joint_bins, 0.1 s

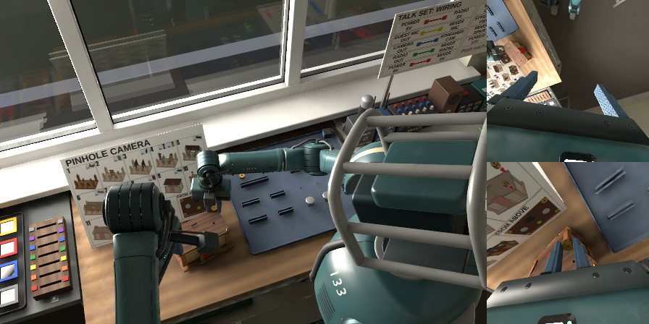R joints 35 36 -37 83 -132 96 101, 488 -292 100, -1 0 -100, -97 -23 1, 21. L joints 122 35 -79 93 -60 115 -112, 390 146 566, 0 0 -100, 0 100 0, 110. Torso joints 500. Base. Camera 171 393 1226, 19 -60 -77, -96 -28 -2

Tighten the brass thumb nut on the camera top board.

128 128 128 128 128 128 128 62 128 128 128 128 128 128 128 255 128 128 128 128
